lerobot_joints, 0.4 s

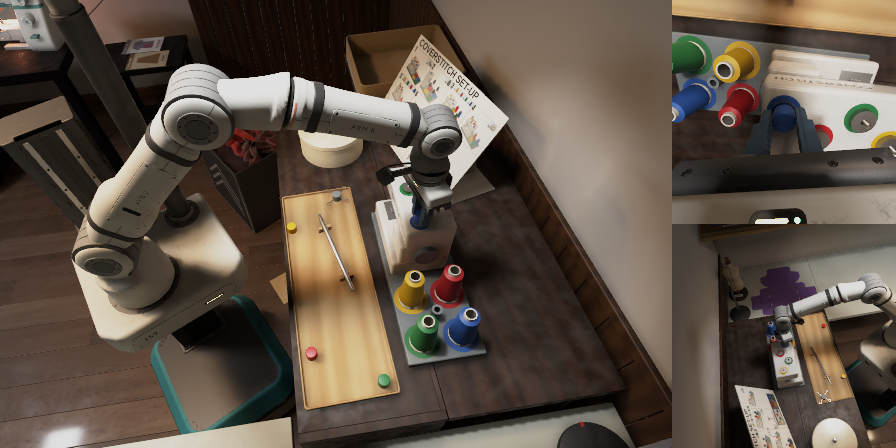R joints -61 38 73 0 70 167, 371 554 1084, 0 0 -100, -96 27 0, 25. Torso joints 537. Base. Camera 721 135 1762, -52 31 -80, 57 82 -5
{"j1.pos": -60.7, "j2.pos": 37.8, "j3.pos": 72.5, "j4.pos": -0.1, "j5.pos": 69.7, "j6.pos": 166.5, "grip.pos": 23, "t1.pos": 537.3, "forward.pos": 0.0, "left.pos": 0.0, "turn_left.pos": 0.0}

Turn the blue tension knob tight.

{"j1.pos": -60.8, "j2.pos": 37.6, "j3.pos": 72.7, "j4.pos": -0.1, "j5.pos": 69.7, "j6.pos": 168.8, "grip.pos": 36, "t1.pos": 537.4, "forward.pos": 0.1, "left.pos": 0.0, "turn_left.pos": 0.0}
